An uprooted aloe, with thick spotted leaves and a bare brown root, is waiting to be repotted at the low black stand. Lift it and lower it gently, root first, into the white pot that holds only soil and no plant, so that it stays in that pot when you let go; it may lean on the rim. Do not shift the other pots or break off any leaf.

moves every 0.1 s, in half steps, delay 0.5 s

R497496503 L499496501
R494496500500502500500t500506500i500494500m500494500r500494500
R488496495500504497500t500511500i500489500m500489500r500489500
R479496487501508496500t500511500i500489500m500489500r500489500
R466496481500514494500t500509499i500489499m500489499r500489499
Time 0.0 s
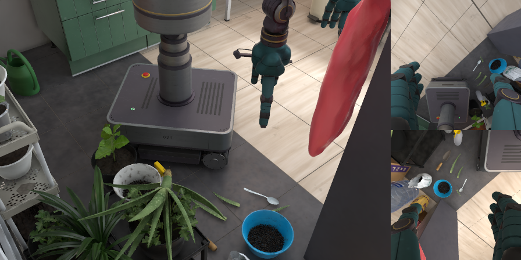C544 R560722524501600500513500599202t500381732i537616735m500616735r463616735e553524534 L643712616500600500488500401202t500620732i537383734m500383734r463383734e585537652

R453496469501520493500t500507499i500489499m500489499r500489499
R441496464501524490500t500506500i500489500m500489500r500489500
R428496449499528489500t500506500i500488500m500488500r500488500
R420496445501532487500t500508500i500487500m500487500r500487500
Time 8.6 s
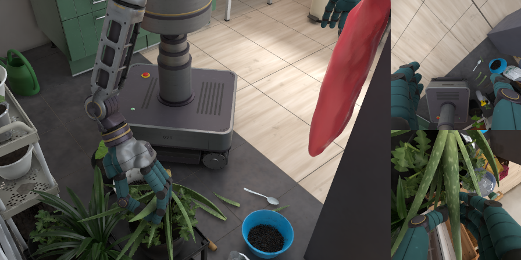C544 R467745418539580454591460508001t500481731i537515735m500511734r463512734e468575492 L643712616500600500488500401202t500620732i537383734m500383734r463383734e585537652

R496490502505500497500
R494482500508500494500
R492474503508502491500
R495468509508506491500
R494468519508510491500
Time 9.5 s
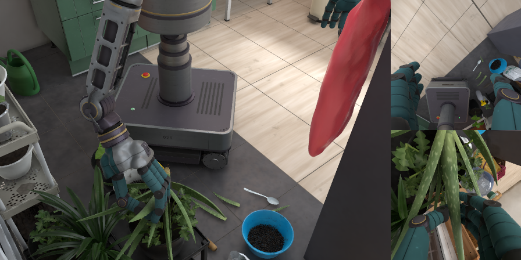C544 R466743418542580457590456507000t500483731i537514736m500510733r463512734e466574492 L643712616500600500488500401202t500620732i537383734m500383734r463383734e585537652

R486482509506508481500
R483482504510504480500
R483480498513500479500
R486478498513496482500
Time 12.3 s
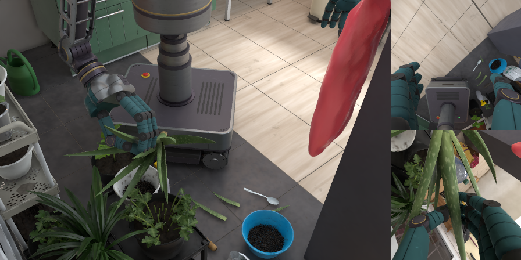C544 R457706451557555439579442521000t500483731i537513735m500510734r463512734e442553497 L643712616500600500488500401202t500620732i537383734m500383734r463383734e585537652

R484486534467504513500
R482486532465506515500
R483486531465504515500
R486488528468504512500e463572518
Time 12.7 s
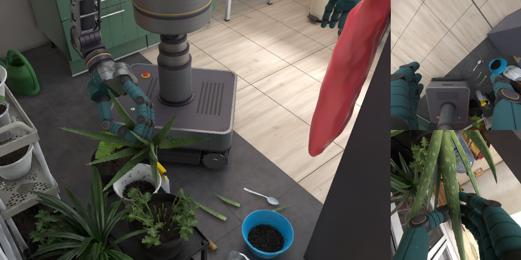C544 R454699457548545425586459530000t500483731i537513735m500510733r463512734e438555497 L643712616500600500488500401202t500620732i537383734m500383734r463383734e585537652

R489490522476504508500e454550521
R490492515483504504500e460532518
R495490509492500503500e481514510
R499494504
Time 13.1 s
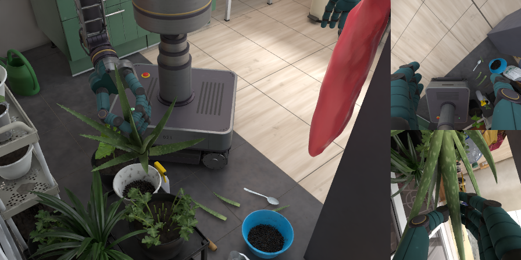C544 R450696463541531414591478535000t500483731i537513735m500510733r463512734e433567498 L643712616500600500488500401202t500620732i537383734m500383734r463383734e585537652

hold
hold
hold
R497500503500500497500
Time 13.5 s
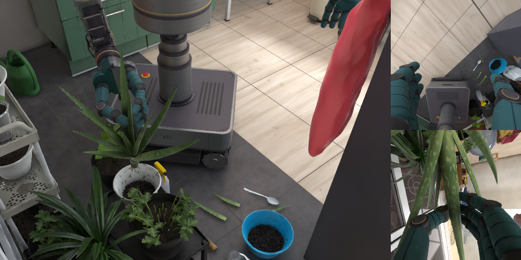C544 R447695467536518408593491535000t500483731i537514734m500510733r463512734e426578502 L643712616500600500488500401202t500620732i537383734m500383734r463383734e585537652

R498508506499498499500
R498520509496498499500i500486494m500495499e475532516
R498530511494498498500e459542525
R497542516493498496500e461560529
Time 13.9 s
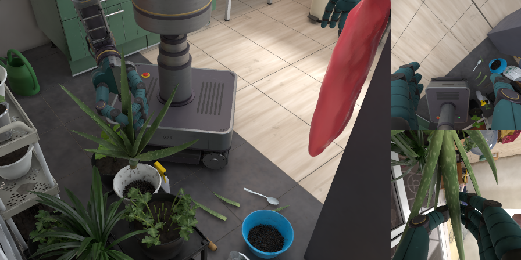C544 R448695467536518408593492535000t500483731i537514734m500510733r463512734e425578502 L643712616500600500488500401202t500620732i537383734m500383734r463383734e585537652

R497550519493496496500
R495558520491494498500
R495560520491494498500
R495558517494494498500
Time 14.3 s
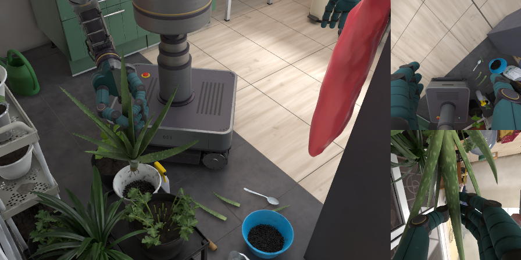C544 R447698468537515408593492536000t500483731i537514735m500510734r463512734e423581503 L644712616500600500488500401202t500620732i537383734m500383734r463383734e585537652

R496552513497494497500
R496544507497492500500
R496540504497490500500
R496534499500490500500
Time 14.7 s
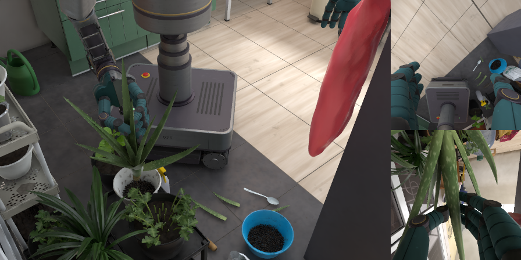C544 R447709471541508409591492540000t500483731i537514734m500510734r463512734e418596509 L643712616500600500488500401202t500620732i537383734m500383734r463383734e585537652

R496532496503488500500
R497528495501488501500
R497526495501488501500
R496522496501490501500e498518511
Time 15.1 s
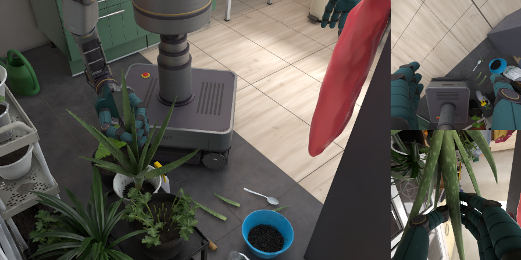C544 R447720473547503412588492547000t500483731i537513734m500510734r463512734e418611515 L643712616500600500488500401202t500620732i537383734m500383734r463383734e585537652

R496518496501492501500
R497512500501496501500t500515494m500494497
R500506500501498501500
hold
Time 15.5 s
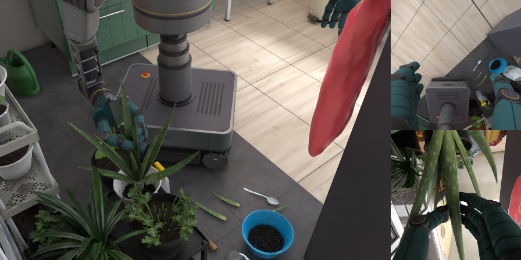C544 R447727472555502417583492555000t500483731i537513734m500510734r463511734e418618518 L643712616500600500488500401202t500620732i537383734m500383734r463383734e585537652

hold
hold
hold
hold
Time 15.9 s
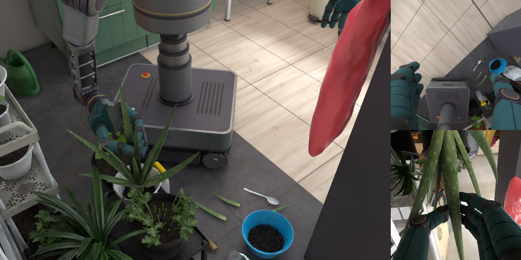C544 R447731471560503420580492560000t500483731i537513734m500510734r463511734e418622520 L643712616500600500488500401202t500620732i537383734m500383734r463383734e585537652

hold
hold
hold
hold
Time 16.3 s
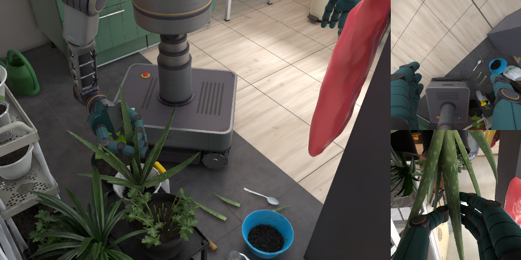C544 R447731471560503420580492560000t500483731i537513734m500510734r463511734e418622520 L643712616500600500488500401202t500620732i537383734m500383734r463383734e585537652

Rt500514495
Rt500507497i500493497m500497499r500496498
Rt500500499i500500501m500501500r500501500
Rt500499500i500501500
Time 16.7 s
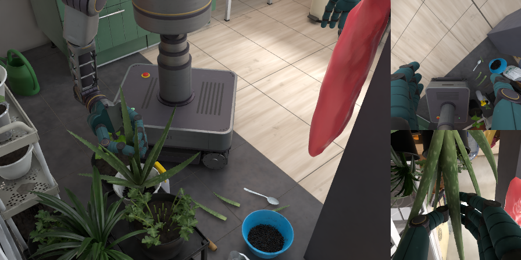C544 R447731471560503420580492560000t500483731i537513734m500510734r463511734e418622520 L643712616500600500488500401202t500620732i537383734m500383734r463383734e585537652

Rt500498500i500501500m500502500r500502500
Rt500498500i500502499m500502500r500503500
Rt500496500i500503499m500503500r500504500
Rt500489500i500511499m500511499r500511500
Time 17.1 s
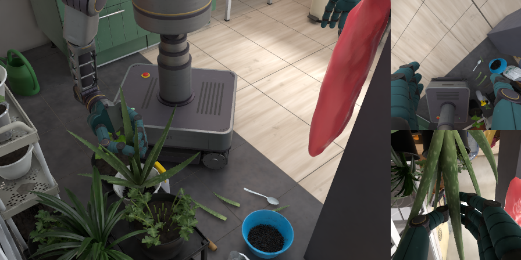C544 R447731471560503420580492560000t500483731i537514735m500510734r463511734e418622520 L643712616500600500488500401202t500620732i537383734m500383734r463383734e585537652

Rt500483501i500517499m500519500r500516501
Rt500481501i500518500m500520501r500520501
Rm500516501r500515501
Rr500509500
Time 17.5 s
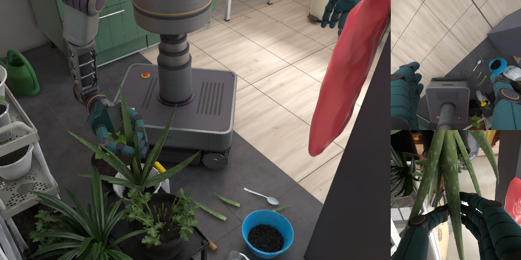C544 R447731471560503420580492560004t500481731i537517735m500513734r463514734e418622520 L643712616500600500488500401202t500620732i537383734m500383734r463383734e585537652

Rt500498500
Rm500501500
hold
R497496503
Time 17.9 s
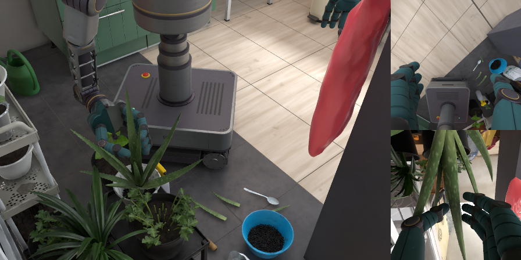C544 R447731471560503420580492560041t500463732i537534734m500532734r463532735e418622520 L643712616500600500488500401202t500620732i537383734m500383734r463383734e585537652

R495496506
R488496513
R483496519
R475496528
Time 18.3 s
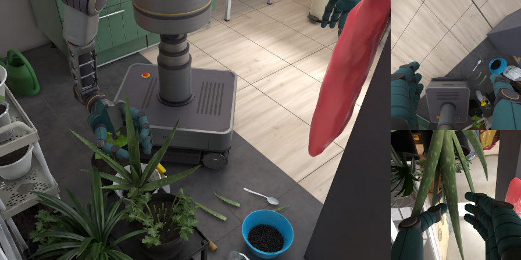C544 R447731471560503420580492560051t500459732i537538734m500538734r463538735e418622520 L643712616500600500488500401202t500620732i537383734m500383734r463383734e585537652

R468496539
R460492550501500501500
R457488558504498504500
R454480561509498508500
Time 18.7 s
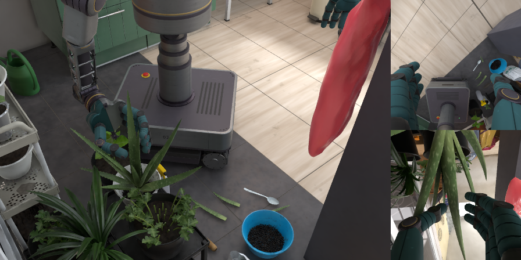C544 R445731473560504420580492560051t500459732i537538734m500538734r463538735e418622520 L643712616500600500488500401202t500620732i537383734m500383734r463383734e585537652

R451476564515498510500
R447470565518498513500
R449468567519496514500
R451468561518494513500e485444484
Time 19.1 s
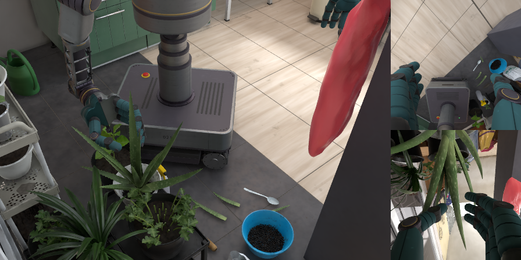C544 R438730481560505420580492559051t500459732i537538734m500538734r463538735e414622523 L643712616500600500488500401202t500620732i537383734m500383734r463383734e585537652

R459472552516494512500
R467478540512496508500
R480486528507496504500
R490492515504498501500
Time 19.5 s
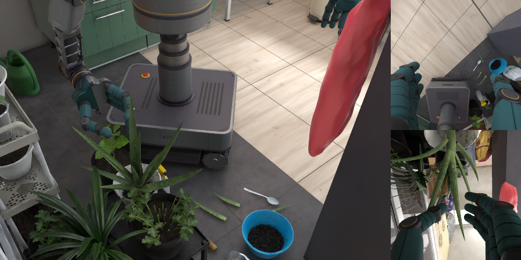C544 R429726494559519421581493559051t500459732i537538734m500538734r463538735e410614521 L643712616500600500488500401202t500620732i537383734m500383734r463383734e585537652

hold
R499496501
hold
hold
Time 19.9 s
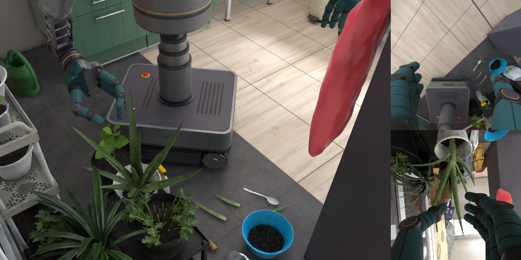C544 R421722504558533425580493559051t500459732i537538734m500538734r463538735e408604517 L643712616500600500488500401202t500620732i537383734m500383734r463383734e585537652

hold
hold
hold
hold
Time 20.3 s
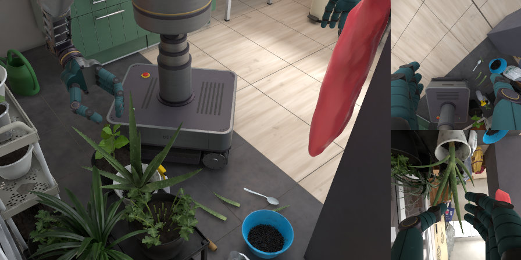C544 R420722505558534426580492560051t500459732i537538734m500538734r463538735e408603517 L643712616500600500488500401202t500620732i537383734m500383734r463383734e585537652

hold
hold
hold
hold
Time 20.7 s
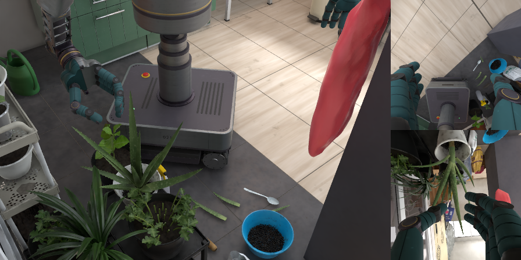C544 R420722505558534426580492560051t500459732i537538734m500538734r463538735e408603517 L643712616500600500488500401202t500620732i537383734m500383734r463383734e585537652

hold
hold
hold
hold
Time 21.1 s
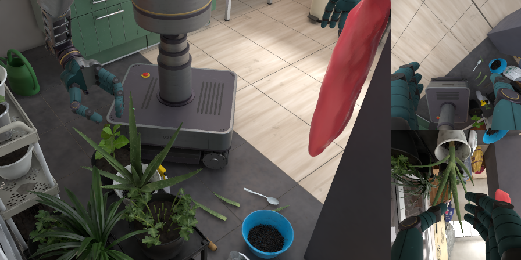C544 R420722505558534426580492560051t500459732i537538734m500538734r463538735e408603517 L643712616500600500488500401202t500620732i537383734m500383734r463383734e585537652

hold
hold
hold
hold
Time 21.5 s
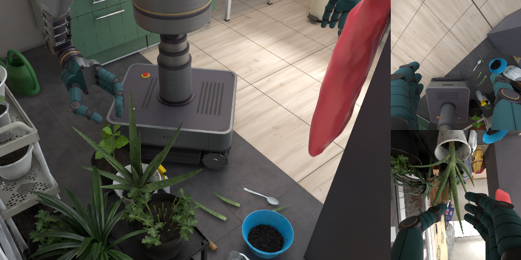C544 R420722505558534426580492560051t500459732i537538734m500538734r463538735e408603517 L643712616500600500488500401202t500620732i537383734m500383734r463383734e585537652

done
